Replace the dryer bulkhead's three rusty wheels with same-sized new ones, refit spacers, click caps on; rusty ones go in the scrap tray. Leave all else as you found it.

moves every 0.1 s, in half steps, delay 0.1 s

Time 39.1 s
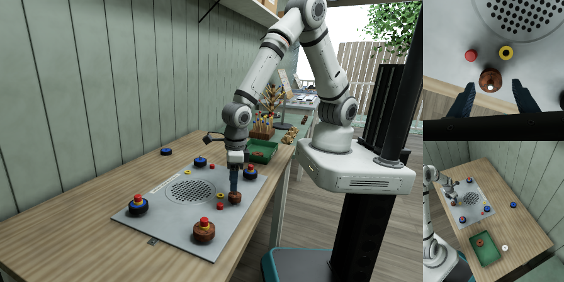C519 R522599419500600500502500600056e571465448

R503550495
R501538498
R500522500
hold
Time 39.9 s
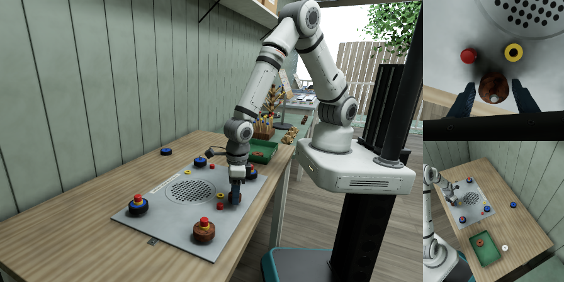C519 R523609418500600500503500600051e566471443

hold
hold
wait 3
R500476500
R500454500
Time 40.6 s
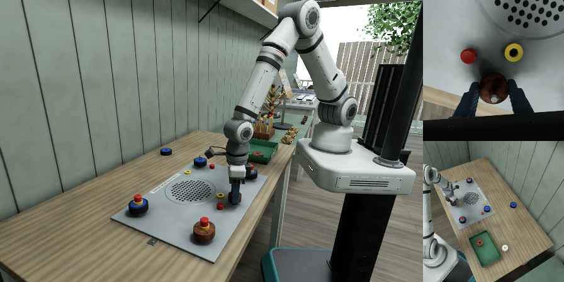C519 R523609418500600500503500600043e566471443

R502444501
R502446504
R507456523
R513468546
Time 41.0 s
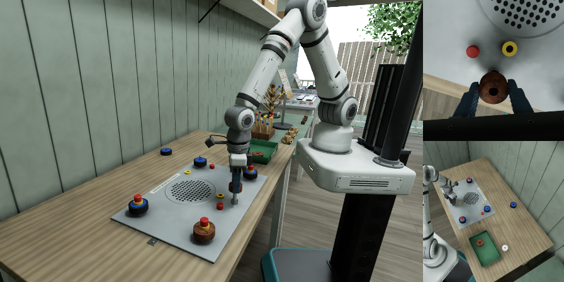C519 R523598418500600500502500600043e572465447

R522478573
R529486594
R529494604
R529498604
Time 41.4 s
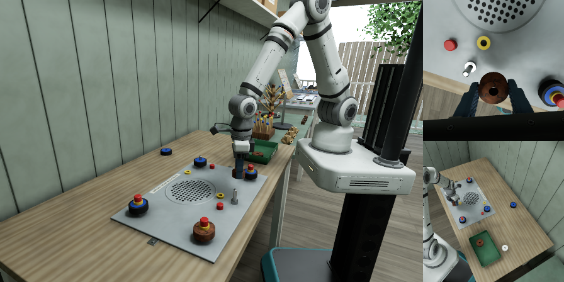C519 R527593433500600500502500600043e577458456

R530500602
R532502603
R531504605
R529506604
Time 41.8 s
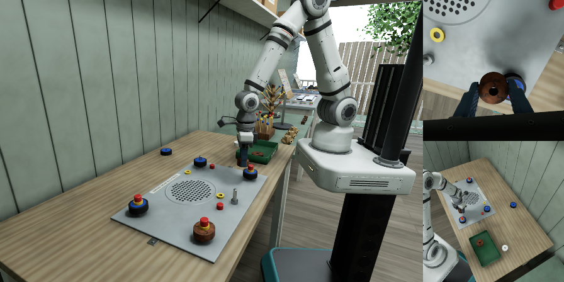C519 R534592455500600500503500600043e581454467

R530508602
R532510603
R531510605
R529510604
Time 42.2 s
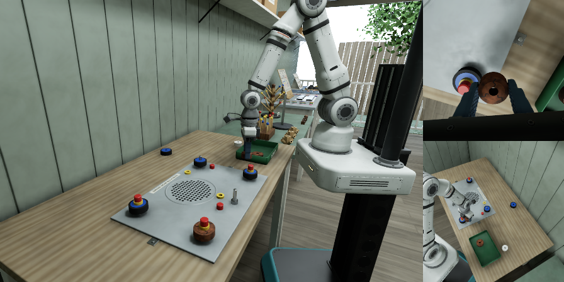C519 R540594478500600500503500600043e583452478

R529510604
R529510604
R529510604501500498500
R529510604
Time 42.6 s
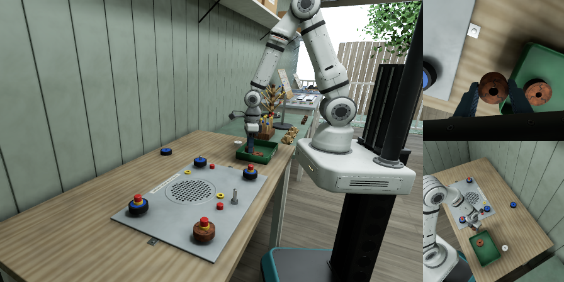C519 R547596500500600500503500600043e584452490

R528512605
R528512605
R528510605
R529508601
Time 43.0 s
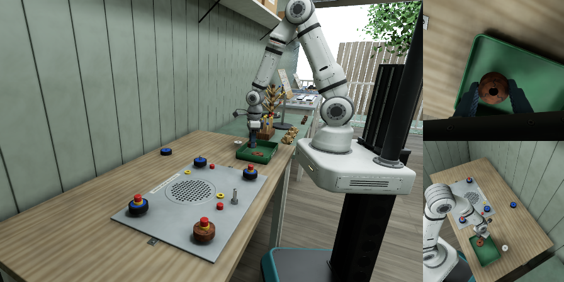C519 R553599523500600500502500600043e585455503

R522506585
R517506560500500500500
R508504533
hold
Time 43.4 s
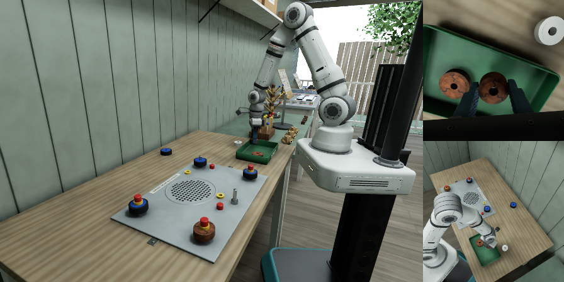C519 R558600541500600500503500600043e588457514

R499500502
hold
R500502500
R500514500
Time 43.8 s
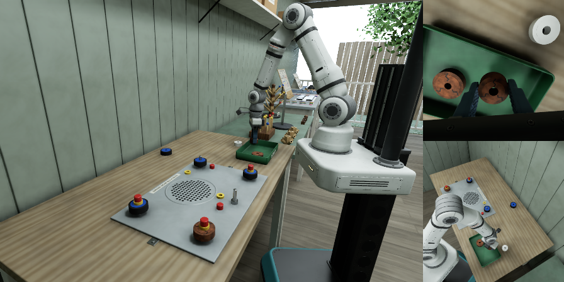C519 R558601542500600500502500600043e588457514

R500526500
R500534500
R500538500
R500536500
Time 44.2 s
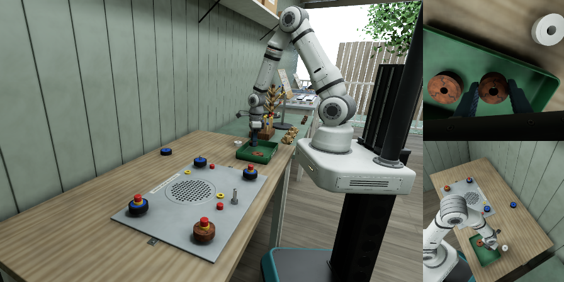C519 R558606542500600500502500600043e584460518

R500532500
R500520500
R500510500500500500510
hold
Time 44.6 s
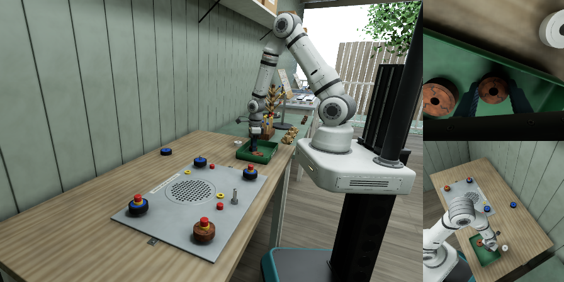C519 R558612542500600500503500600043e580465522

hold
hold
hold
hold
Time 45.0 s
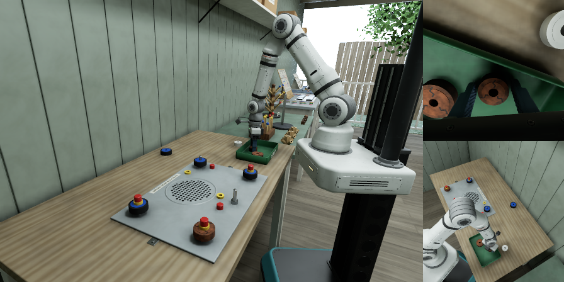C519 R558613542500600500502500600053e580465522

hold
R500480500500500500503
R499458502
R490448515
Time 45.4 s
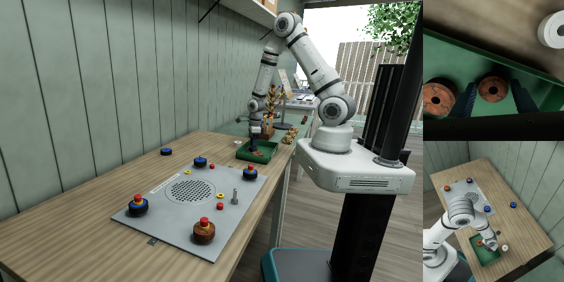C519 R558610542500600500502500600053e581464521

R478452531
R461464551
R451478563
R446496570
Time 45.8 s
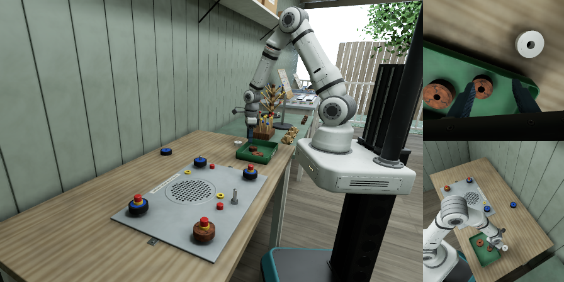C519 R552601550500600500502500600056e585460518

R447514569
R455528557
R468534539
R484522521
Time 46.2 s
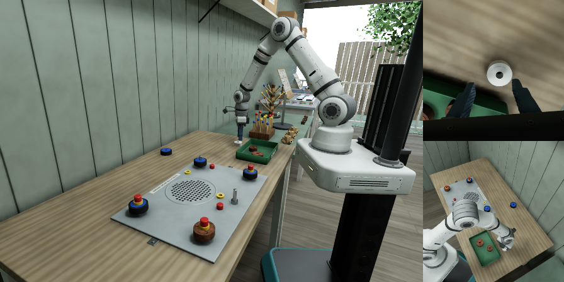C519 R542605564500600499502501600056e579467525

hold
hold
hold
R500520500
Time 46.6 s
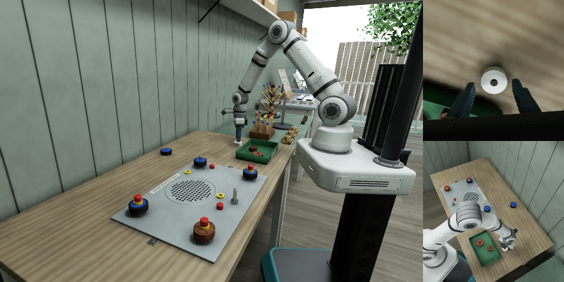C519 R540607565500600500502500600056e577470528

R500538500
R502534501
R502520501
hold
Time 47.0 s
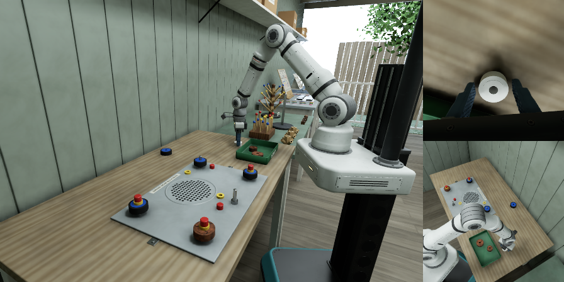C519 R541613565500600500502500600056e575474530

R500502500
R499500502500500500474
hold
hold
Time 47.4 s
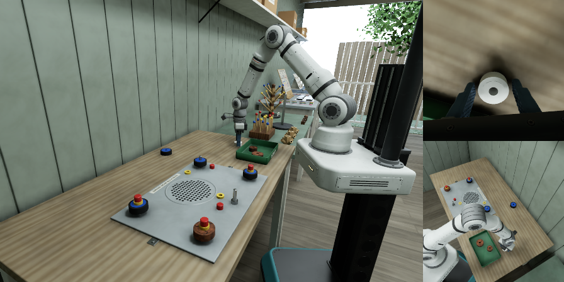C519 R541613565500600500502500600056e575475531

hold
hold
hold
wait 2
R500484500
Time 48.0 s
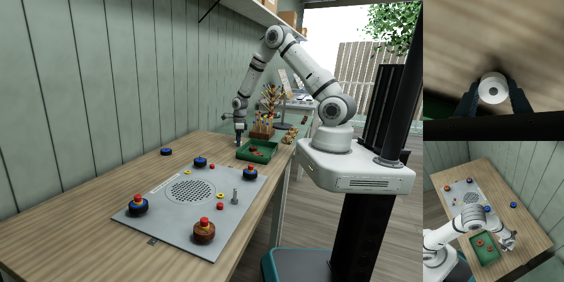C519 R541613565500600500502500600043e575475531

R500470496
R499460476
R495456452
R490456425
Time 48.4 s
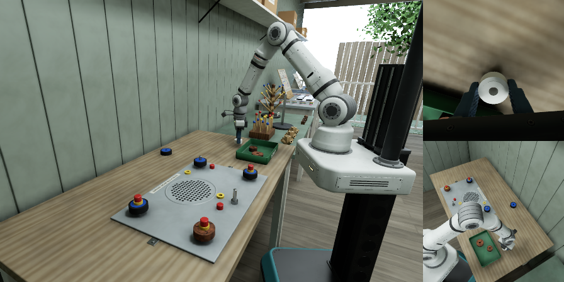C519 R541608563500600500502500600043e577471528

R489458405500500500500
R487466397
R487474397
R487482397
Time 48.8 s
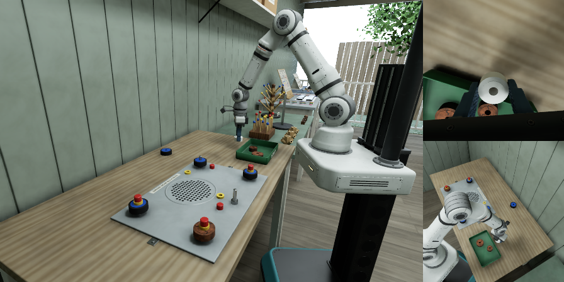C519 R538599544500600500503500600043e579462514

R488486395
R488490395
R487492397
R487496397
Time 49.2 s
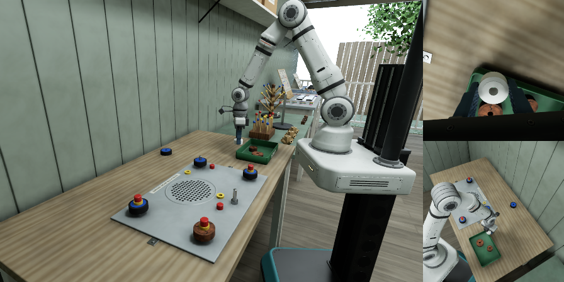C519 R535596522500600500502500600043e579457501

R485496396
R485496396
R485498396
R488498395
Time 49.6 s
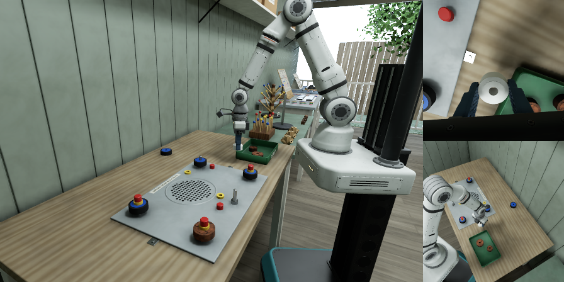C519 R533595499500600500503500600043e579455489

R488498395
R485498396500500500500
R485498396
R485498396
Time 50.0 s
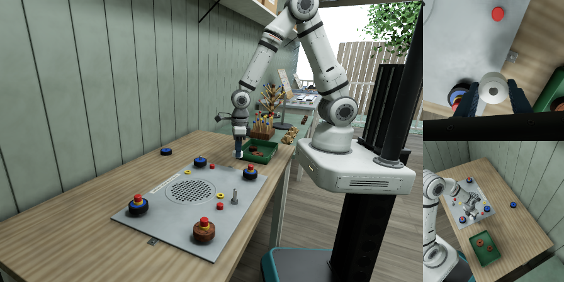C519 R530594477500600501502499600043e578455477

R485500396
R485500396
R485500396
R485500396
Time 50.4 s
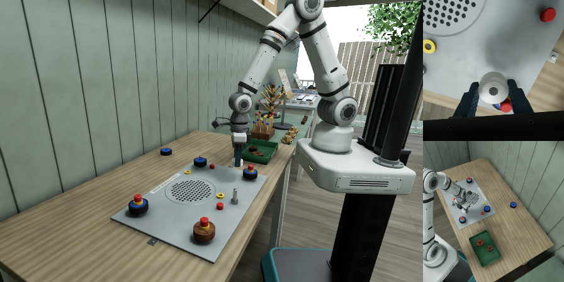C519 R527594454500600501502499600043e576457466

R485502396
R483504395
R486506399
R488506417
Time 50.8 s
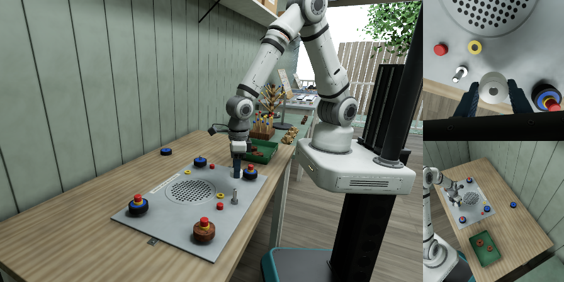C519 R525595431500600501502499600043e574460454

R492508441
R496504469
hold
hold
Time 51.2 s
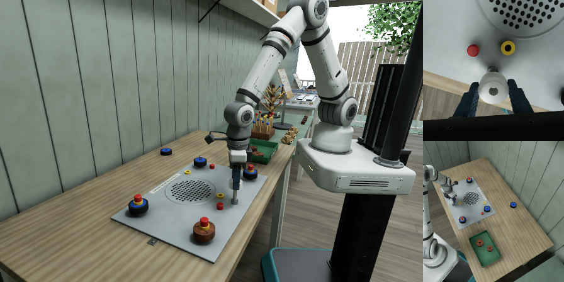C519 R523596418501600500502500600043e573464447

hold
R500508500
R500514500
R500518500
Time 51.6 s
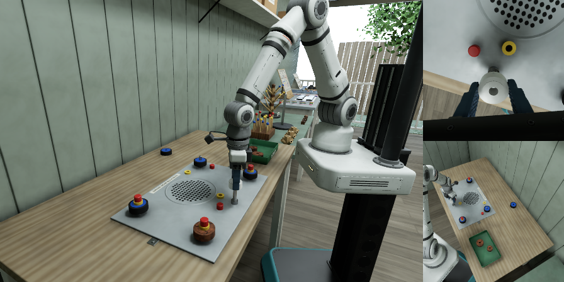C519 R523597418500600500502500600043e572464447

R500520500
R500526500
R500532500
R500534500
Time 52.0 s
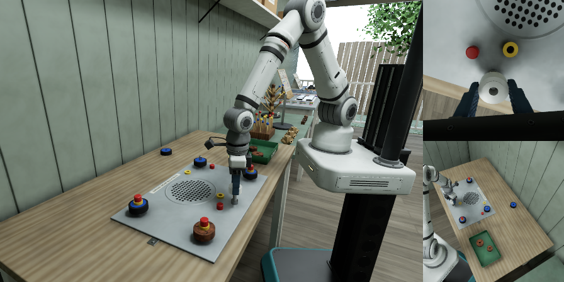C519 R523602418500600500502500600043e570467445

R500530500
R500520500
R500512500
R500506500
